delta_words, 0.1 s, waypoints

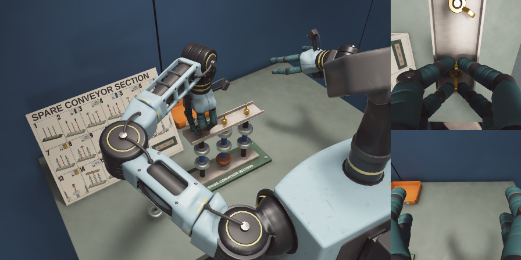R 281 656 1031, -47 44 77, 85 1 52, 112, tips 19 -66 131, 19 66 131, -19 66 131, -19 -66 131. L -10 706 778, 0 100 0, 52 0 -85, 1, tips 18 9 131, 19 -8 132, -19 -9 132, -19 9 132. Base. Camera 941, -2 68 74, 100 4 0

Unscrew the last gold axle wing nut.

R up 1 tipaway 0t500500500i500500500m500500500r500500500 L right 0 ccw 18 close 1t500481489i500531479m500529480r500470479 B500500500
